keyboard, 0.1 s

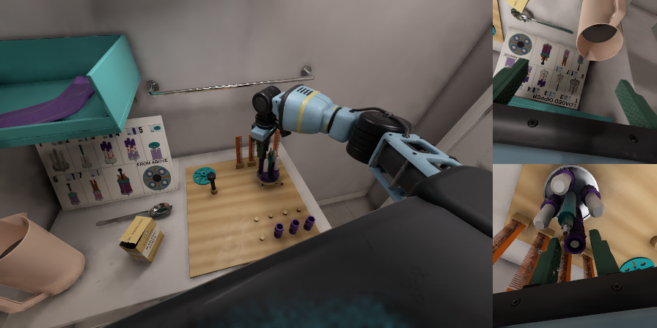R 64 486 551, 0 100 1, -53 0 -85, 37. L -449 212 108, -16 91 39, -93 0 -37, 110. Base. Camera 643, 0 71 70, 100 0 0

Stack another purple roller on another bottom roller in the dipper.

R> a3 r13 s6 e2
